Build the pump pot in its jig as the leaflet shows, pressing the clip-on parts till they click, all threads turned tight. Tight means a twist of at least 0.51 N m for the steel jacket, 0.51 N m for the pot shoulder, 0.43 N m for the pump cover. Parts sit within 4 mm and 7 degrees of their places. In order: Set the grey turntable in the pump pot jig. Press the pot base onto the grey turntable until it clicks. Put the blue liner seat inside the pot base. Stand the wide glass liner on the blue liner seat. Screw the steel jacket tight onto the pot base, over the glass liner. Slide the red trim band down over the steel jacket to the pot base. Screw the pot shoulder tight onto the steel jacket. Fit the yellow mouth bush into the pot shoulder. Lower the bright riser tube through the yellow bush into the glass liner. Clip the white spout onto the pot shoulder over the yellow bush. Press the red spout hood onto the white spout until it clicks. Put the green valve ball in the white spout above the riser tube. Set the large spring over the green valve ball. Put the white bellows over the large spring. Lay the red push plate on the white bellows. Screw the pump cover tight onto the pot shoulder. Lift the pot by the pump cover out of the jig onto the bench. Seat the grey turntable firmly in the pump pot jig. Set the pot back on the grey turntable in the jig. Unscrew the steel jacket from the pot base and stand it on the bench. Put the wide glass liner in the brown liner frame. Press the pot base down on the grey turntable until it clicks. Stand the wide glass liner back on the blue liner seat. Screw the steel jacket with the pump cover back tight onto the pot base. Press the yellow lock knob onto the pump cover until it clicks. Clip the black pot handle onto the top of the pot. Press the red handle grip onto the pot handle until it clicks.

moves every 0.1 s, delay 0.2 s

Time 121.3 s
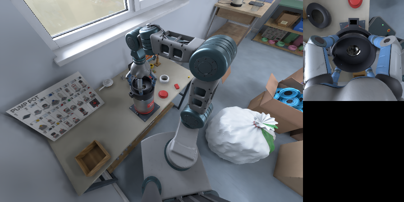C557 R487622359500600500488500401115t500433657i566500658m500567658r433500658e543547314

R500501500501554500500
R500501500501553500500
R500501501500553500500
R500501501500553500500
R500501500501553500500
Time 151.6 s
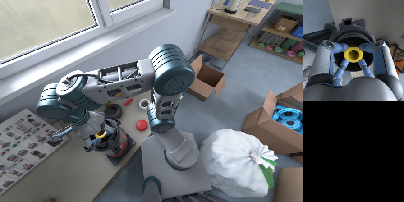C557 R442623286500600500511500599049t500466656i534500657m500534657r466500656e512546300

Rt500507498i488500496m500489497r511500497
Rt500499500i499500500m500499500r499500500
Rt500498500i502500500m500502500r498500500
Rt500496500i504500500m500504500r496500500
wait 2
Ri503500500
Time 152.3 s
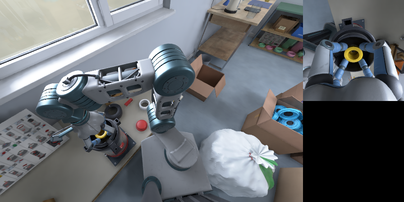C557 R442623286500600500511500599056t500462657i537500657m500537657r462500657e512546300

Rm500502500r498500500
R500494500t500499500i503500500
R500484500i503500500
R500478500t500499500i502500500
R501479500t500498500m500501500
R500486500t500498501r499500501
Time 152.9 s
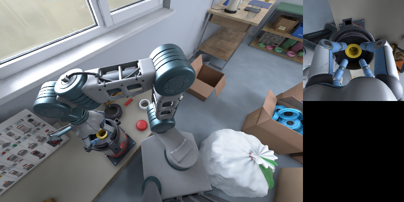C557 R442619286500600500511500599059t500461657i540500657m500539657r461500657e513546300

R500494500i501500501
Rm500501501
hold
hold
R498496513t500512500i488500500m500488500r512500500
R495492528i487500500m500487500
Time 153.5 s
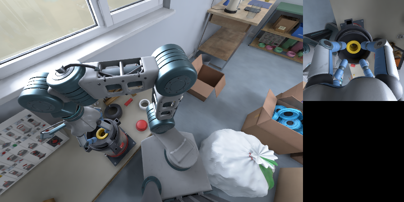C557 R442614286500600500511500599063t500459658i541500658m500541658r459500658e513546300

R493496542t500513500i487500500m500487500r513500500
R491502550t500505499i494500499m500494499r506500499
R490506554t500505498i492500497m500492497r508500497
R490508554t500505500i495500500m500495500r505500500
R490510555t500504499i494500498m500494498r506500498
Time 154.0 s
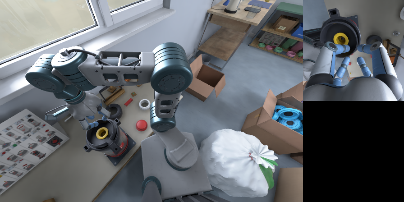C557 R439613306501600500511500599036t500473657i528500658m500527658r472500657e510546303

R490511556501499501500t500508497i488500495m500488495r512500495e485506519
R490511557502493502500t500501500i498500500m500498500r502500500
R491511556503485503500t500505498i492500497m500492497r508500497
R491511551505474504500t500497502i503500502m500503502r496500502
R491511548507465505500t500504498i493500497m500493497r507500497
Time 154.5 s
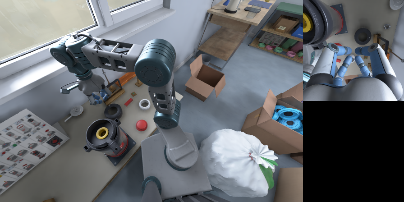C557 R434618336499600501504499600019t500480655i518500655m500518655r482500654e502549313

R492510546509461505500t500498501i502500501m500502501r498500501
R492510545511460505500t500504498i493500497m500493497r507500497
R491510545512460504500t500508496i488500494m500488494r512500494
R491509545513460503500t500508497i489500495m500489495r511500495
R490509545514461502500t500494504i510500505m500511505r490500505
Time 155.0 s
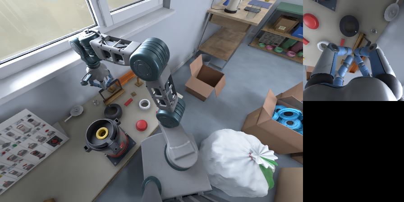C557 R429624362488599510443485581013t500482655i514500653m500514653r486500653e500552321

R490510545514461500500t500491505
R489510545515461499500
R487510544516463499500
R486509542514471500500
R484508538510481500500
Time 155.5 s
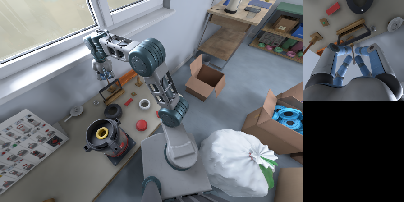C557 R424629387476595521405472517024t500478657i521500657m500521657r479500657e496558331

R481507529505490500500
R481505518
R487502508
hold
hold
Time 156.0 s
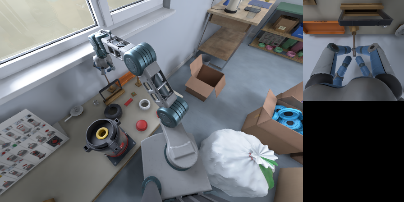C557 R416633402471593525404473491026t500478657i522500657m500522657r478500657e488567339

hold
R492504505
R486509510501500500500
R487512510
R492510507
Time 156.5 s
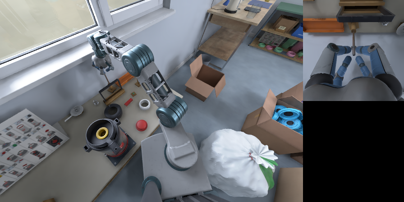C557 R413634404471592525404472491026t500478657i522500657m500522657r478500657e485570341

R496507505
R498506503
R498504501
hold
hold
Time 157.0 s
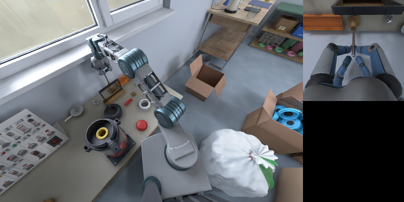C557 R410638407471592526404473490026t500478657i522500657m500523657r478500657e482573342

hold
hold
hold
R501499500
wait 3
R502501498498500498500t500504500i496500500m500495500r504500500
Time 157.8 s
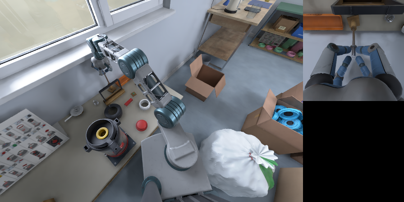C557 R410638407471592526404473491026t500478657i522500657m500523657r478500657e482573342

R504501496496500496500t500504498i494500497m500493497r506500497
R505500495495500495500t500504500i496500500m500496500r504500500
R507500495495500494500t500505497i492500496m500492496r508500496
R507500494495499494500t500501501i500500501m500500501r500500501
R507499494495500494500t500504498i493500497m500492497r507500497
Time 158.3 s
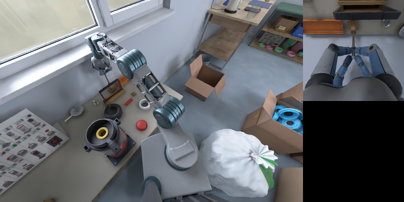C557 R412639405478595520403479492016t500482657i517500656m500517656r483500656e480575343

R506498494496500495500t500509495i486500492m500485492r515500492
R505498496497500497500t500514492i479500487m500478487r521500487
Rt500507497i488500494m500489494r512500494
Rt500505498i490500495m500491495r509500495
Rt500507497i488500494m500489494r511500494
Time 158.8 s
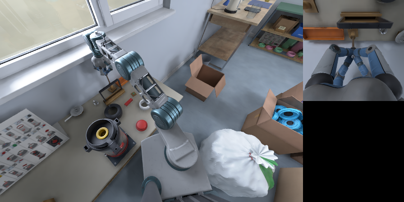C557 R415638403484598514401485493007t500486655i513500654m500512654r487500654e478577344

Rt500507497i489500494m500489494
Rt500508496i487500493m500487493r514500493
Rt500511494i482500489m500483489r518500489
Rt500512493i481500488m500482488r519500488
Rm500481488r519500488
Ri480500488r520500488
hold
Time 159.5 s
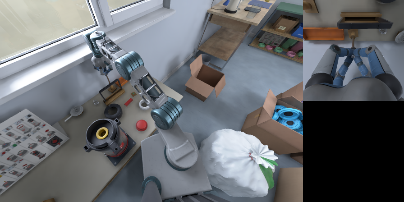C557 R415638402484598514401485493006t500486655i512500654m500512654r487500654e478577344

hold
R500496500
R500491499
R500486499
R500482500
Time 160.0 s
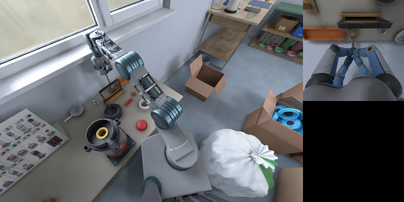C557 R415636402484598514401485493006t500486655i512500654m500512654r487500655e478577344

R502479499501500501500
R503477497502500502500
R506474496502500503500
R506474494502500503500
R506477494502500502500
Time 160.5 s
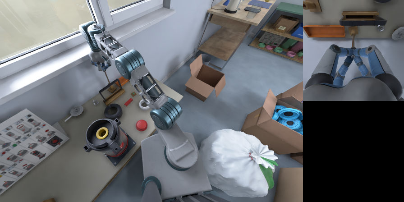C557 R416625401482597516402483493006t500486655i512500654m500512654r487500655e480573342

R506480495502500502500
R503488497
hold
R500500500
hold
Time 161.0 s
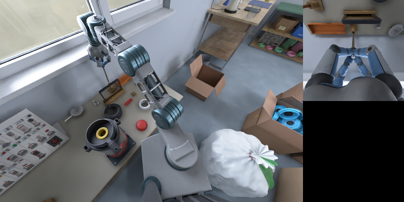C557 R418617399479596519402480492006t500486655i512500654m500512654r487500655e484567339

R501497500
R501487496
R502475491
R505468482
R508467474
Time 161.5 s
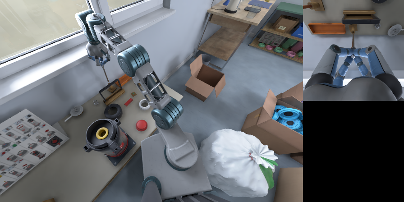C557 R419611398479596519402480492006t500486655i512500654m500512654r487500655e484567338

R510469468
R511472465
R512475463499500500500
R513478462
R514479461499500501500
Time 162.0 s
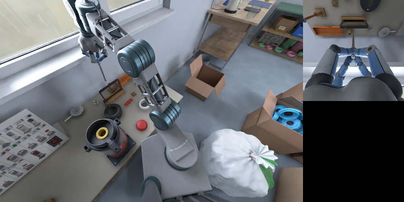C557 R424595381478596519403479492006t500486655i512500654m500512654r487500655e491555325

R513481459
R514482460499500500500
R513483459498499500500
R513484459
R514484460
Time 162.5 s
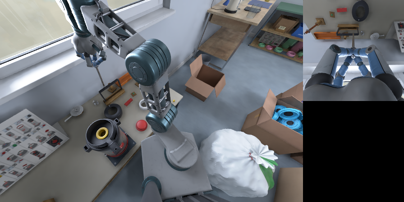C557 R431585359476596517403477492006t500486655i512500654m500512654r487500655e501547309

R510485457500500499500e497497449
R509486456501500499500e493499446
R510485456501500498500e496501451
R512485458e501501460
R513484460500501499500e507502470
